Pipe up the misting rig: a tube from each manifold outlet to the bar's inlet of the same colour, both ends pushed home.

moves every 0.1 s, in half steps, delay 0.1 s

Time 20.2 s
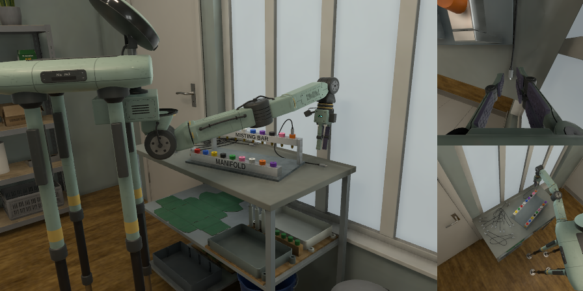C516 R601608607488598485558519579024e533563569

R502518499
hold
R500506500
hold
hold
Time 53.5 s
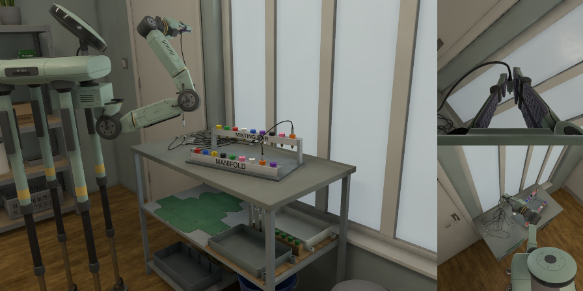C516 R461482699560503580547418468011e465559633

hold
hold
hold
hold
hold
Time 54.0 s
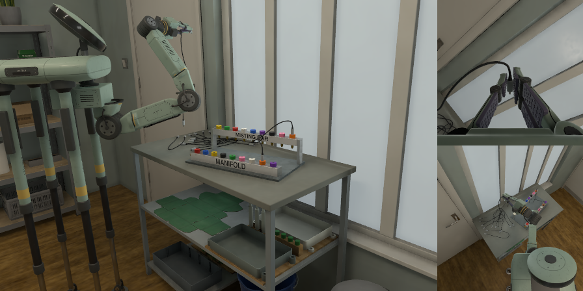C516 R461482699560503580547418468011e465559633

R500474500e492472475
R500444500e483444467
R502410492500504500500e471418483
R508390483498508500500e461406492
R525404447498516500500e463422476
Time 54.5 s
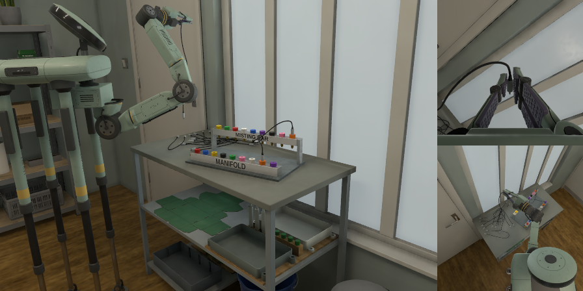C516 R461468698561504579547418468011e462548628

R544432404498520500500e472452454
R560458381496518501500e480476439
R565474376493516502500e476482420
R562484375487512503500e469482408
R559500378480508505500e462484402
